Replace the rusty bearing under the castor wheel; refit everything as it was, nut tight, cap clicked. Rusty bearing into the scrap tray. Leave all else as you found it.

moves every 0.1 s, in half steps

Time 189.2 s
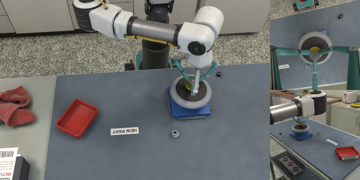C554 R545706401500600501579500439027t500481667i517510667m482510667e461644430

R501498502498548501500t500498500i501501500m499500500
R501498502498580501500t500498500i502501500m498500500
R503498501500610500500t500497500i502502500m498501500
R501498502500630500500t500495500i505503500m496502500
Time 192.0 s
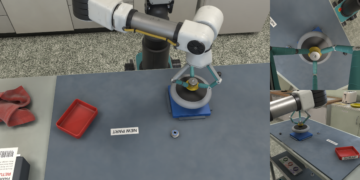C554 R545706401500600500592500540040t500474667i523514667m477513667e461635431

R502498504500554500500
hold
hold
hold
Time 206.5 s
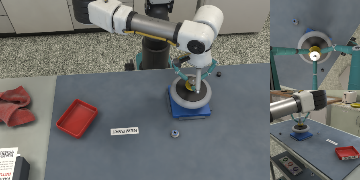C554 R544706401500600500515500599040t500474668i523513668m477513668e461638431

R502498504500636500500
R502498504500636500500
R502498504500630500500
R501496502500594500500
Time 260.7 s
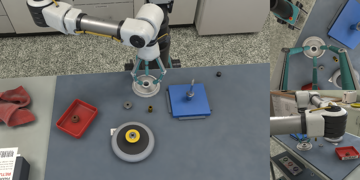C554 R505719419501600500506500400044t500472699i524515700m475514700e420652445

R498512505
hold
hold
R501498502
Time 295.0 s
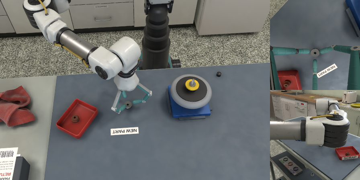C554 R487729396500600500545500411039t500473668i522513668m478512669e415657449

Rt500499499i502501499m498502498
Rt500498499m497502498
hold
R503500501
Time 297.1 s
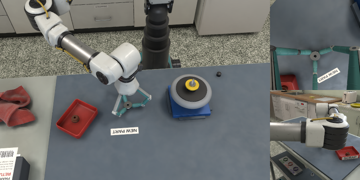C554 R487735396500600500545500411028t500481668i518510668m481511667e415660448

R503498501t500504497i495497497m505497497
Rt500508495i491494495m509495495
Rt500510494i489493493m512493493
R503488501m511494494
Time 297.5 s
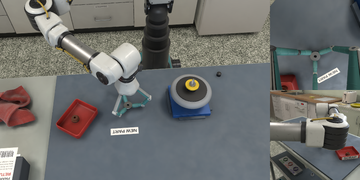C554 R487735395500600500545500411026t500482666i517510667m482511666e415660448

R504470503t500508496
R515444504500498500500i490494495m510494495
R534418506500494500500
R562402508500492500500
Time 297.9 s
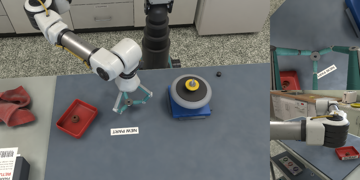C554 R489728396500600500546500411025t500482666i517510666m483511666e416657448

R588398510500488500500e557454461
R608404511500486500500
R620412512500484500500
R627420513500484500500
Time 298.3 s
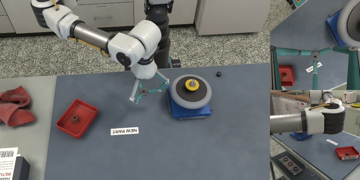C554 R504713397500600500552500415025t500482666i517510666m483511666e427650440

R630424514500484500500
R630430516500484500500
R632432515500486500500
R630440514500486500500
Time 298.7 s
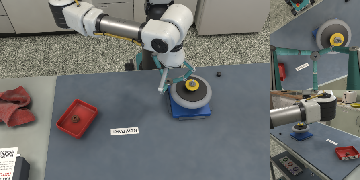C554 R522703398500600500559500419025t500482666i517510666m483511666e445644433

R625454514500484500500
R602476512498484501500
R570500510499484498500
R538512506499488498500
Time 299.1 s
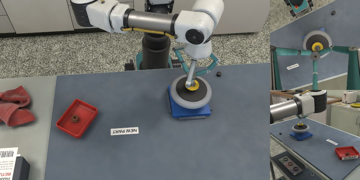C554 R543696400499600500566501425025t500482666i517510666m483511666e461640430

R515512504499490498500
R505508502
hold
hold
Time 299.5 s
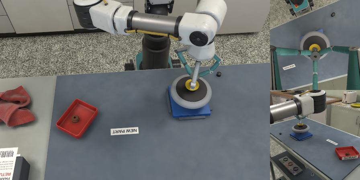C554 R545698401500600500570500428025t500482666i517510666m483511666e462642430

hold
hold
R500506504
R500514504
R500520504
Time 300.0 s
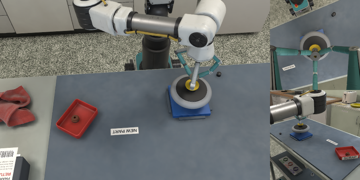C554 R545700401500600500570500428025t500482666i517510666m483511666e462642430

R502520504
R502512504
hold
hold
hold
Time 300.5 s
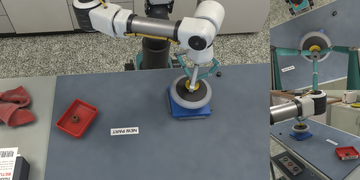C554 R544702401500600500570500428025t500482666i517510666m483511666e461644430

R502506504t500507497i489494494m510493495
R502512504
R502518504
R501518502
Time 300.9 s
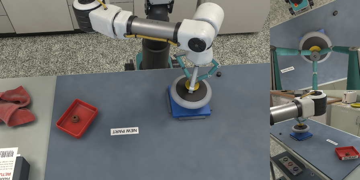C554 R544704401500600500570500428025t500482666i516510666m482510666e461645430

R501514502
hold
hold
hold
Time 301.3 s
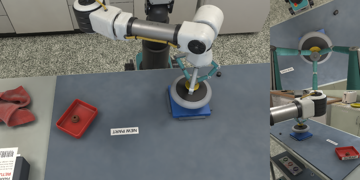C554 R545706401500600500570500428025t500482666i516510666m482510666e461646430

R501498502500546500500
R504498503500590500500
R504498503500628500500e503490501
R504500503500640500500
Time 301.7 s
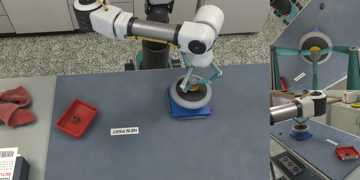C554 R545706401500600500529500404025t500482666i516510666m483510666e461645430

R504498503500644500500
R504500503500644500500
R504500503500644500500
R503500501500644500500
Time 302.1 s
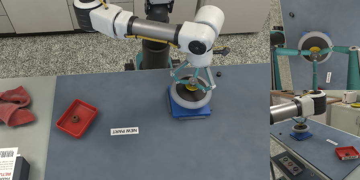C554 R545706401500600500450500413025t500482666i516510666m483511666e461644430

R503498501498644501500
R503498501498644501500
R503498501498644501500
R503500501500644500500
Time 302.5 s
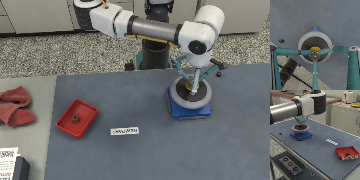C554 R545706400500600500403500476025t500482666i516510666m483511666e462643430

R503500501500644500500
R503500501500644500500
R503498501498644501500
R503498501500644500500
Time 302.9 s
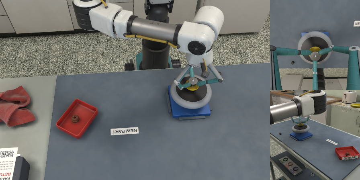C554 R545706400500600500416500554025t500482666i516510666m483511666e461643430

R501498502500644500500
R501500502500644500500e498490501
R501500502501644502500
R501498502501644502500
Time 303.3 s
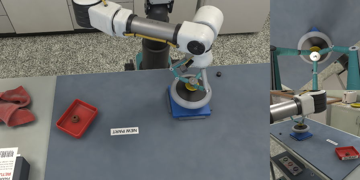C554 R545706400500600500481500598025t500482666i516510666m483511666e461641430

R501500502500644500500
R501498502500644500500
R501500502500646500500
R501500502501646502500
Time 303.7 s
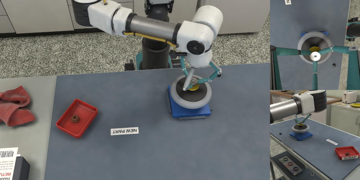C554 R544706400501600500559500581025t500482666i517510666m483511666e461640430

R501500502501644502500
R502500504500644500500
R502500504500644500500
R502498504500638500500
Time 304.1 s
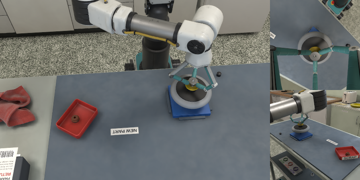C554 R544706401500600500597500523025t500482666i517509666m483511666e460639431

R502498504500600500500
hold
R501498502500520500500
hold
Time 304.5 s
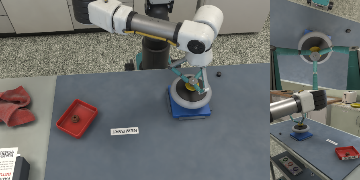C554 R544706401500600500598500480025t500482666i517509666m483510666e461638431

hold
hold
R501500502500496500500t500504499i494497498m505497498
R501500502500490500500t500499500i499500500m501500500
R501500502500474500500i501500500m499500500
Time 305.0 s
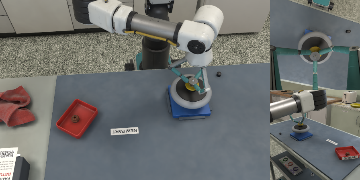C554 R544706401500600500598500483027t500481667i517510667m482511666e461638431

R501500502500454500500t500498500i501500500m499501500
R501500502500420500500t500498500i502500500m498501500
R501498502500390500500t500497500i502501500
R502498504500370500500t500495500i504502500m496503500
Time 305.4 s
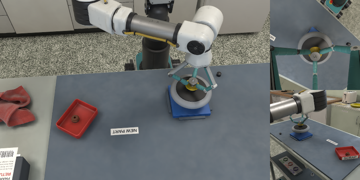C554 R544706401500600500596500528033t500478667i520511667m480512667e460639430

R504496503500362500500
R504498503500360500500m498501501e502504499
R504498503500358500500
R502498504500358500500
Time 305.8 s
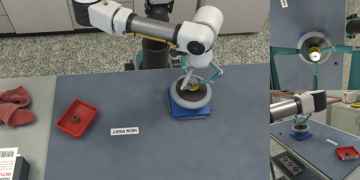C554 R544706401500600500548500588039t500474667i523513667m477514667e461640430

R502498504500358500500
R501498502498358501500t500499501
R503496501498358501500i500500501
R504496503498358501500
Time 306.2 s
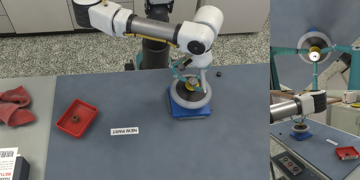C554 R544706401500600500470500596040t500473668i523513667m477513668e461641430

R504498503500358500500
R501500502500358500500
R501498502500358500500
R501498502500358500500
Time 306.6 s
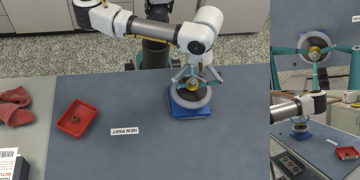C554 R544706401500600500411500545040t500473668i523513668m477513668e461643430

R504496503500358500500
R504498503500358500500
R503498501500358500500
R501498502500358500500
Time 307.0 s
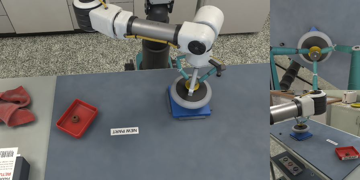C554 R545706401500600500405500467040t500473668i523513668m477513668e461644430

R501498502500358500500
R502498504500358500500
R502498504500358500500
R502498504500358500500
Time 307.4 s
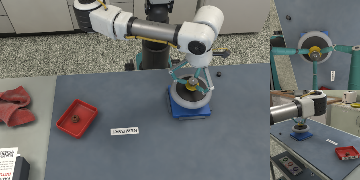C554 R545706401500600500458500409040t500473668i523513668m477513668e461645430

R503498501500358500500
R503498501500358500500
R503498501500366500500
R501496502500402500500
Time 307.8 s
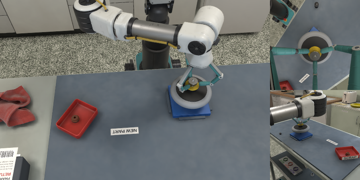C554 R545706401500600500534500406040t500473668i523513668m477513668e461646430

hold
hold
R504498503
hold
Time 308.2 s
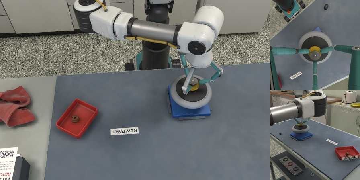C554 R545706401500600500547500412040t500473668i523513668m477513668e461646430

hold
hold
R501498502t500503500i497499500m502498500
R501498502500504500500t500505500i495497500m504497500
R501498502500508500500t500505500m504497500
